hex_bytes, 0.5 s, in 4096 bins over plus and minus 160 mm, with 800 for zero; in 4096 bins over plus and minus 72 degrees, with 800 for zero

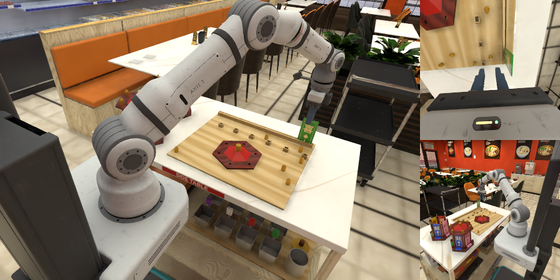R 400 465 817, 1 100 0, 53 -1 85, 24. Base. Camera 1528, 3 58 81, 100 -6 0

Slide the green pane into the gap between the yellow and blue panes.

8079AA82D800800800C81800800800
